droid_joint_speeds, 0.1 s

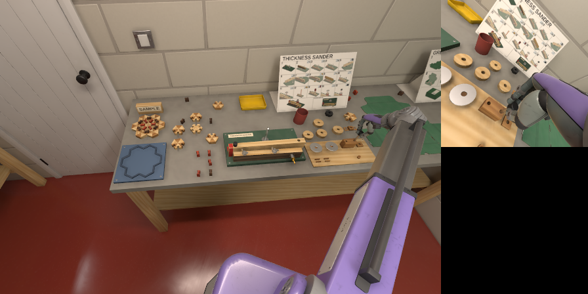R joints 21 87 268 29 -62 -54, 841 -214 109, -1 0 -100, 91 41 -1, 10, tips 15 33 122, 24 54 121, 6 62 123, -8 28 65, -17 31 56. Torso joints 696. Base. Camera 27 195 828, 57 20 -80, 33 -94 0

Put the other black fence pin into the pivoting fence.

[0.00, 0.00, 0.000, 0.00, 0.00, 0.00, 0.89, 0.000, 0.000, 0.000, 0.000, 0.000, 0.000, 0.000, 0.000, 0.000, 0.000, 0.000, 0.000, 0.000, 0.000, 0.000, 0.000, 0.000, 0.000, 0.00]
